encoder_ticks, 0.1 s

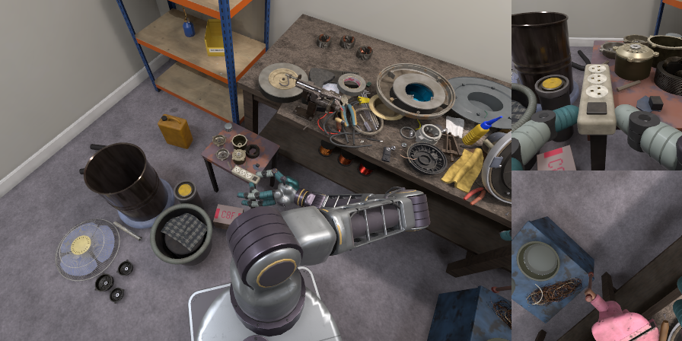R joints -20 39 1 84 -21 66 -59, 717 2 1017, 0 0 -100, 0 100 0, 202, tips 0 -119 232, 37 116 235, 0 116 235, -37 116 235. L joints 10 104 -49 92 -39 42 -99, 130 686 501, -70 66 -26, 69 73 0, 39, tips 0 35 231, 37 -124 233, 0 -32 234, -37 -124 232. Torso joints 7. Camera -9 68 1693, 11 49 -86, 98 -22 0
1816,2496,2056,3001,1808,2797,1379,202,0,-119,232,37,116,235,0,116,235,-37,116,235,2161,3236,1489,3094,1607,2527,919,39,0,35,231,37,-124,233,0,-32,234,-37,-124,232,7

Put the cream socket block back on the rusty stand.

1816,2496,2056,3000,1808,2797,1379,202,0,-119,232,37,116,235,0,116,235,-37,116,235,2160,3238,1488,3094,1605,2523,922,24,0,10,222,37,-125,232,0,6,218,-37,-124,232,7
